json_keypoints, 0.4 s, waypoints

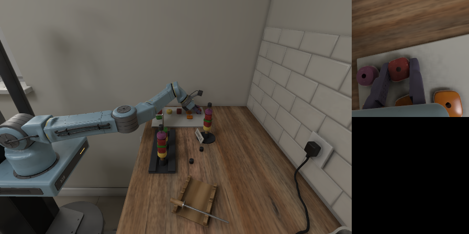R 802 325 29, 74 0 -67, 0 -100 0, 29. Camera 669 -560 503, 0 87 -50, 100 0 1
{"arm": {"points": [712.6, 324.4, 109.2, 801.7, 349.0, 28.9, 801.7, 300.0, 28.9]}}

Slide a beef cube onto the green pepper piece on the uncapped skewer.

{"arm": {"points": [712.6, 324.4, 115.2, 801.7, 346.2, 34.9, 801.7, 302.9, 34.9]}}
